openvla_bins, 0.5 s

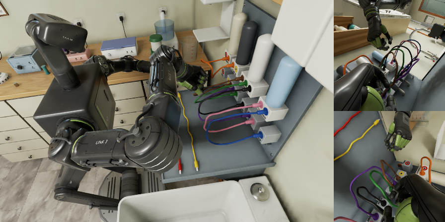R 141 -65 675, 72 67 18, 20 -45 87, 6, tips 18 32 106, 18 63 108, 7 43 74, -10 40 66, -22 39 59. L 137 -103 881, 74 67 -6, -3 12 99, 7, tips 18 -31 106, 18 -63 108, 6 -44 74, -10 -40 66, -22 -39 59. Base. Camera 676, -9 -69 -72

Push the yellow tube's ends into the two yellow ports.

104 161 116 142 156 151 15 128 128 128 128 128 128 128 128 128 128 128 128 128 128 128 105 133 141 164 108 118 18 128 128 128 128 128 128 128 128 128 128 128 128 128 128 128 128 128 128
